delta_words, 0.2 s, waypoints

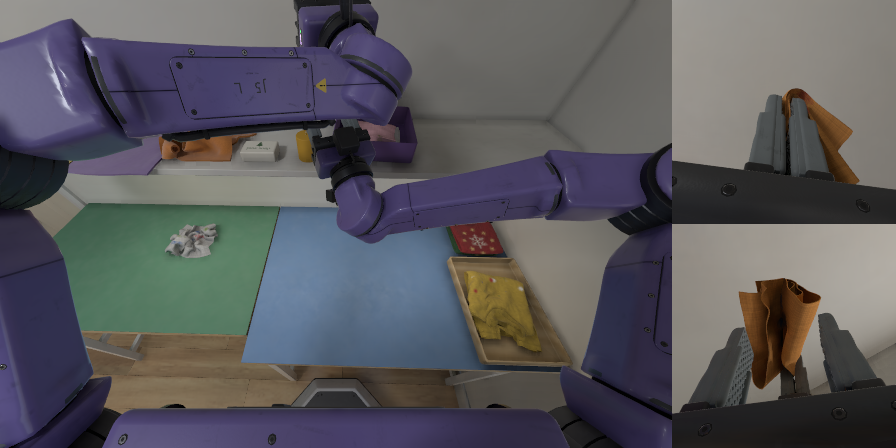R -20 176 417, -32 -41 86, -94 0 -35, 56. L -32 34 466, -32 -28 90, 94 0 34, 7. Base. Head 0 50. Camera 740, 0 77 64, 100 0 0

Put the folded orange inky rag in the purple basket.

R left 18 up 4 away 5 tipaway 0 L right 0 tipaway 0 close 2 B500500500
